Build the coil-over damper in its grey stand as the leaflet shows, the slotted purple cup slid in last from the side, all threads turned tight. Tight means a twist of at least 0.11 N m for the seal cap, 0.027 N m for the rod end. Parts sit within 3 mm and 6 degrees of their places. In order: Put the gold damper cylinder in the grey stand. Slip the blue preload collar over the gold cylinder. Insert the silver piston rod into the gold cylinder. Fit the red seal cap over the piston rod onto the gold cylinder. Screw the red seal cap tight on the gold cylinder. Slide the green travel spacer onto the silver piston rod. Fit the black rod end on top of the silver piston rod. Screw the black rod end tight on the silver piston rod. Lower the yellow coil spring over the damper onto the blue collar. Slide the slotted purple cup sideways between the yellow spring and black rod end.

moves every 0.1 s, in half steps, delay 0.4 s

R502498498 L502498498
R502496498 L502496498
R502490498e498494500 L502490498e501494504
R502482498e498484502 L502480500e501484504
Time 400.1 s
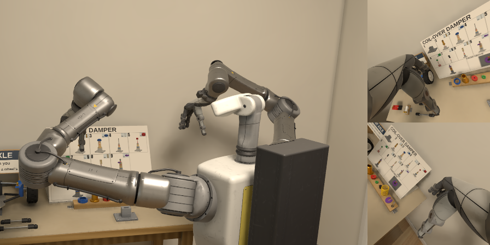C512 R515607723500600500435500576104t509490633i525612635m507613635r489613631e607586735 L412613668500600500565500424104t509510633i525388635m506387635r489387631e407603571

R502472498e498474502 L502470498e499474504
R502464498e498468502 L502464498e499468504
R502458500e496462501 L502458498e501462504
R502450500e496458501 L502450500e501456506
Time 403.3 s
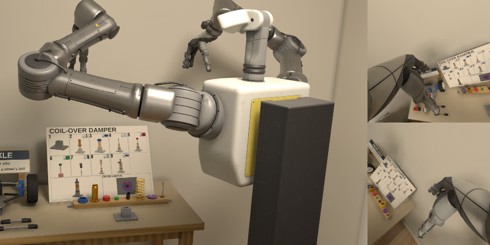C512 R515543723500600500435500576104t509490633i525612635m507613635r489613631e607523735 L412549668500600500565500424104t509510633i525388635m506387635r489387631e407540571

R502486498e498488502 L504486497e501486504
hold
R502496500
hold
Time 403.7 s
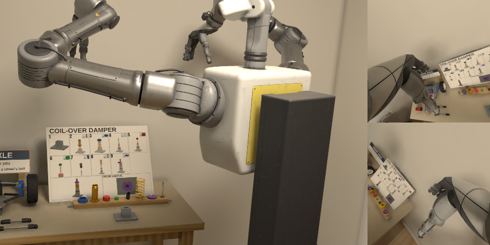C512 R515536723500600500435500576104t509490633i525612635m507613635r489613631e608515735 L412543668500600500565500424104t509510633i525388635m506387635r489387631e407532571

hold
L502496498
B498499500
B489494500
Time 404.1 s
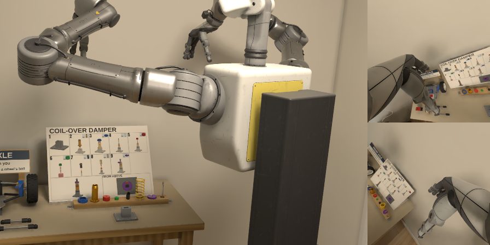C512 R515536724500600500435500576104t509490633i525612635m507613635r489613631e608515735 L412543668500600500565500424104t509510633i525388635m506387635r489387631e407532571

B478488500
B472486500
B478490500
hold
hold
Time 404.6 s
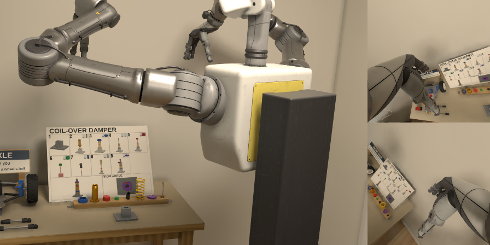C512 R518536722501600500435501576104t509490633i525612635m507613635r489613631e612515733 L414544667501600500565499424104t509510633i525388635m506387635r489387631e412532569

hold
hold
hold
hold
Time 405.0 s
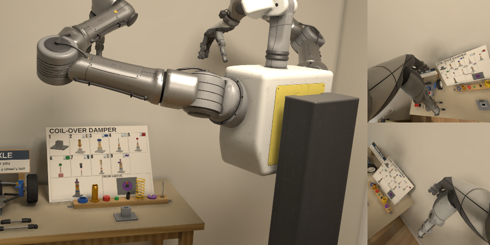C512 R529535718499600500435499576104t509490633i525612635m507613635r489613631e618515730 L425540662499600500565501424104t509510633i525388635m506387635r489387631e418532566

hold
hold
hold
hold
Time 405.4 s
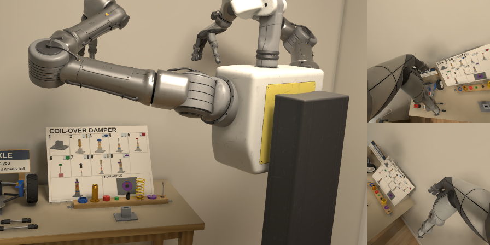C512 R525536719500600500435500576104t509490633i525612635m507613635r489613631e618515731 L421543664500600500565500424104t509510633i525388635m506387635r489387631e417532566

hold
hold
Lr499517501
Lr499546491
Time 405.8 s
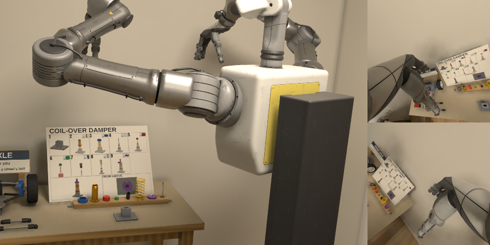C512 R525536719500600500435500576104t509490633i525612635m507613635r489613631e618515731 L421543664500600500565500424104t509510633i525388635m506387635r489387631e417532567

Li501500500r500565460
L500500500r501547443
Lr502519454
hold
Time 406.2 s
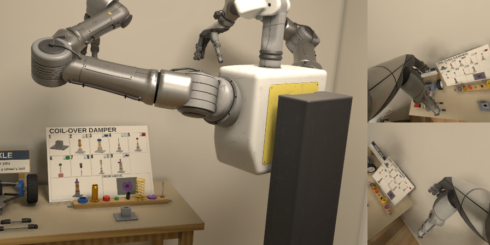C512 R526535719500600500435500576104t509490633i525612635m507613635r489613631e618515731 L422542663500600500565500424104t509510633i525388635m506387635r488409631e417532566

Lr500500494
Lt500497501i500502501m500501500r500500498
L502510502500502500500t501494501i500505501m500505500
L503530508500506500500t501491500i500508500m500508500
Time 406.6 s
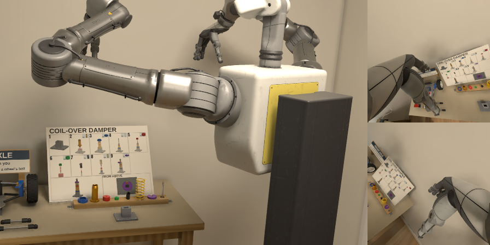C512 R525536719500600500435500576104t509490633i525612635m507613635r489613631e618515731 L422542664500600500565500424104t509510633i526388635m506387635r489456573e417532566

L504554516500510500500t502490500i500508499m500510500
L503574522500514500500t502491500i500506499m500510500
L503588524500518500500t502490500i500506499m500510500
L504596526502518500500t502490500i500508500m500511500
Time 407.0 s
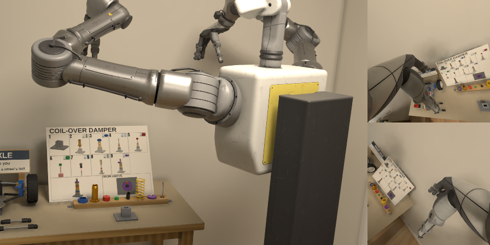C512 R526536719500600500435500576104t509490633i525612635m507613635r489613631e618515731 L422545664500600500563500422094t510503634i526394637m506392635r489456571e417534566

L506598527502518500500t502489500i500510500m500511500
L506598527500520500500t502490500i500510500m500511500
L506598527500520500500t501491500i500510500m500506500
L506598527502518500500t500498500i500505500m500505500
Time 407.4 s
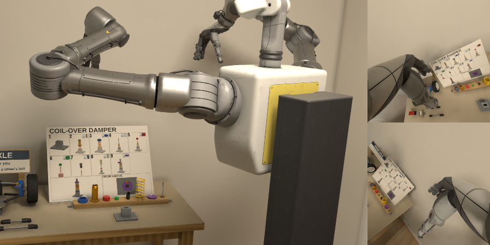C512 R525536719500600500435500576104t509490633i525612635m507613635r489613631e618515731 L422563670500600500554499416070t512491634i526404635m506406635r489456571e416544567

L504598528502518502500t500498500i500505500m500504500e505556507
L504598526502518502500t500496500
L506598527502518500500t500501500i500501500m500501500
L506598527500518500500t500501500i500501500m500501500
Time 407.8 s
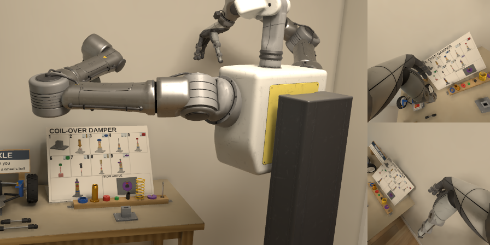C512 R526536719500600500435500576104t509490633i525612635m507613635r489613631e618515731 L423584676501600499541499409049t513481634i526416635m506416635r489456571e417557568

L504598528500520500500t500501500i500501500
L504598528502520500500t500499500
L504598528502518500500
L504598526502518502500t500499500
